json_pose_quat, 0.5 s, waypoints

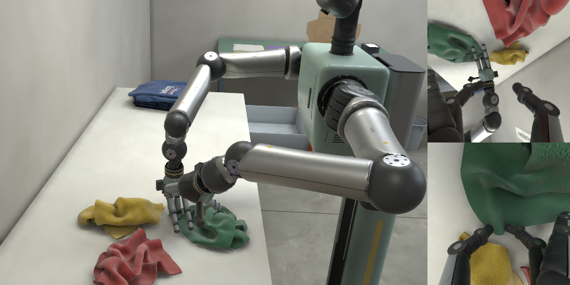R 519 32 820, 0 0 -100, -39 92 0, 19, tips 0 -19 145, 23 101 131, 0 18 146, -23 102 129. L 479 264 1032, 38 -67 -64, 92 28 26, 50, tips 0 34 145, 23 -103 129, 0 -33 146, -23 -101 131. Base. Camera 417 1241 1625, -1 -91 -41, -100 -1 5
{"right": {"position": [0.519, 0.032, 0.820], "rotation": [0.000, -0.199, 0.980, -0.001], "gripper": 0.019, "thumb": [0.000, -0.019, 0.145], "index": [0.023, 0.101, 0.131], "middle": [0.000, 0.018, 0.146], "ring": [-0.023, 0.102, 0.129]}, "left": {"position": [0.479, 0.264, 1.032], "rotation": [0.398, 0.583, 0.694, -0.145], "gripper": 0.050, "thumb": [0.000, 0.034, 0.145], "index": [0.023, -0.103, 0.129], "middle": [0.000, -0.033, 0.146], "ring": [-0.023, -0.101, 0.131]}, "base": [0.000, 0.000, 0.000]}

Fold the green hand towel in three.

{"right": {"position": [0.516, 0.037, 0.817], "rotation": [-0.001, -0.199, 0.980, -0.001], "gripper": 0.004, "thumb": [0.000, -0.010, 0.145], "index": [0.023, 0.103, 0.128], "middle": [0.000, 0.012, 0.146], "ring": [-0.023, 0.103, 0.129]}, "left": {"position": [0.479, 0.263, 1.032], "ring": [-0.023, -0.103, 0.128]}}
